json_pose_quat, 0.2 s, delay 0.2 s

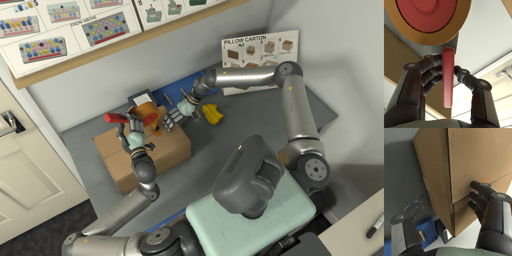R 605 -52 134, -1 57 -82, -4 82 57, 87, tips 0 -54 145, 23 51 147, 0 51 147, -23 51 147. L 597 161 331, 100 -8 5, 9 76 -64, 17, tips 0 18 144, 23 -17 147, 0 -16 146, -23 -14 145. Camera -99 259 1258, 49 -27 -83, -48 -88 1
{"right": {"position": [0.605, -0.052, 0.134], "rotation": [0.000, -0.021, 0.955, 0.297], "gripper": 0.087, "thumb": [0.000, -0.054, 0.145], "index": [0.023, 0.051, 0.147], "middle": [0.000, 0.051, 0.147], "ring": [-0.023, 0.051, 0.147]}, "left": {"position": [0.597, 0.161, 0.331], "rotation": [0.668, -0.210, 0.658, -0.276], "gripper": 0.017, "thumb": [0.000, 0.018, 0.144], "index": [0.023, -0.017, 0.147], "middle": [0.000, -0.016, 0.146], "ring": [-0.023, -0.014, 0.145]}}

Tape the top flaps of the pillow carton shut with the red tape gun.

{"right": {"position": [0.604, -0.056, 0.126], "rotation": [-0.002, -0.016, 0.960, 0.281], "gripper": 0.072, "index": [0.023, 0.040, 0.147], "middle": [0.000, 0.039, 0.147], "ring": [-0.023, 0.043, 0.147]}, "left": {"position": [0.597, 0.162, 0.346], "rotation": [0.648, -0.273, 0.624, -0.340], "gripper": 0.002, "thumb": [0.000, -0.003, 0.134], "index": [0.023, -0.005, 0.142], "middle": [0.000, -0.006, 0.142], "ring": [-0.023, -0.003, 0.140]}}
